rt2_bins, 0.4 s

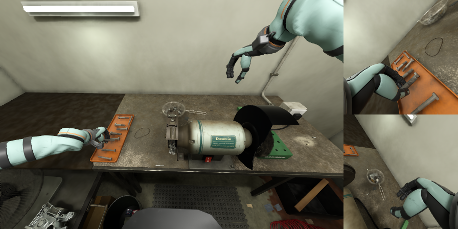R 484 -198 375, 0 0 -100, 96 28 0, 28, tips 12 19 104, 18 59 105, 4 59 106. L 434 348 56, 10 0 -99, -99 -6 -10, 7, tips 13 -29 104, 17 -48 105, 4 -48 105. Base. Head 2 40. Camera 103 4 551, 73 2 -68, 3 -100 0

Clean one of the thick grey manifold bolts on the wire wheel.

0 128 128 128 128 128 128 167 128 128 128 128 128 128 128 128 128 128 128 128 128 128 128 255 128 128 128 128 128 128 128 128 128 128 128 128 128 128
